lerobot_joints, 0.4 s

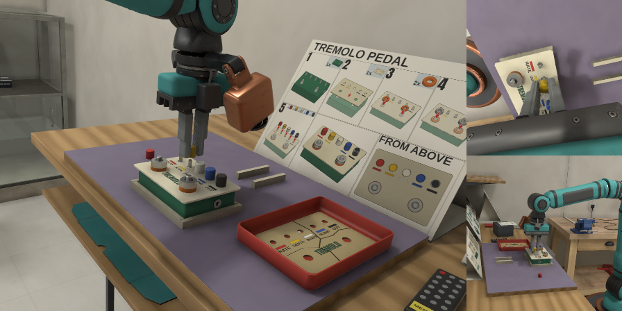R joints -17 1 101 0 78 99, 639 179 91, 0 0 -100, 99 14 0, 15. Camera 354 -377 312, 52 78 -34, 85 -52 11
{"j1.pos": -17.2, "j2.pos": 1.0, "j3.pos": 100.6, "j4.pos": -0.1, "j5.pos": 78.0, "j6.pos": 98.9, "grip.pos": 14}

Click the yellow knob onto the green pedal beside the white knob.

{"j1.pos": -17.2, "j2.pos": 1.3, "j3.pos": 102.3, "j4.pos": -0.1, "j5.pos": 76.1, "j6.pos": 99.0, "grip.pos": 0}
